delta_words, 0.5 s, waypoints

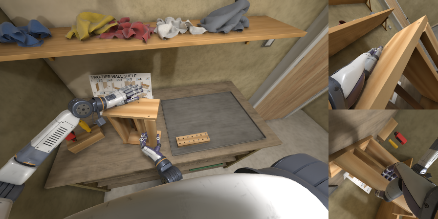R -69 580 277, 3 1 100, -100 6 3, 43, tips 18 15 125, 23 73 126, 4 73 125, -11 72 121, -28 84 109. L -177 470 400, 34 88 34, -66 48 -58, 29, tips 56 -105 73, 26 -143 97, 5 -154 102, -18 -145 97, -40 -124 84. Base. Head -14 52. Camera 743, 0 78 62, 100 0 0

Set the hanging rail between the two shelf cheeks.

R left 2 down 1 away 6 tipaway 0 close 15t505560469i496465486m501482494r500491498l500500500 L left 2 down 3 away 5 tipnear 1 tipright 1 open 1t500501501m500500500r500501501l500500500 B500500500 E500500
